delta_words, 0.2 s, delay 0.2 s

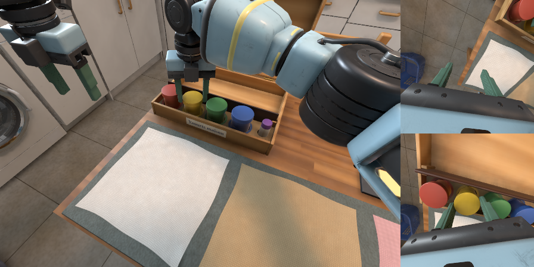R -21 327 407, 0 100 0, 100 0 3, 56. L -248 233 311, 0 100 0, 97 0 -26, 66. Base. Head 0 50. Camera 406, 0 76 64, 100 0 0

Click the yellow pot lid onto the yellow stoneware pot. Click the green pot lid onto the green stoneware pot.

R up 2 tipaway 0 close 10 L right 0 B500500500
